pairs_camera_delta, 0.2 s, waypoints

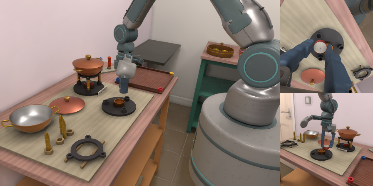R -71 -14 1016, -6 92 39, 17 39 -90, 37. Camera 550, 8 -89 -46

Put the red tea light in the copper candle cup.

position x=-14 y=+18 z=-23 rotation rx=-0.7 ry=+2.0 rz=+0.9 grip=-2
